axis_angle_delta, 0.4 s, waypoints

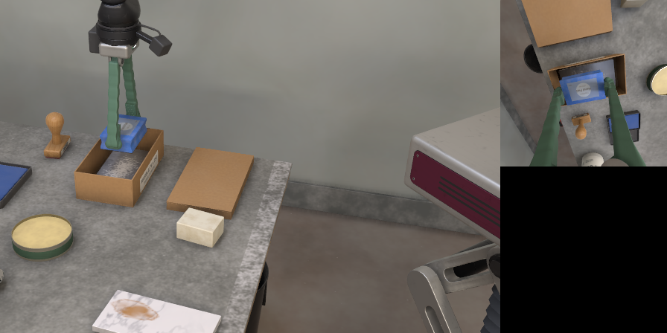R 582 408 88, -1 0 -100, -71 71 1, 81. Camera -424 867 689, 69 -50 -52, -56 -83 5

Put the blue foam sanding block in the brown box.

position: 0.2 -0.1 -0.7; rotation: -0.61 -0.79 0.00 0.6; gripper: 8.0
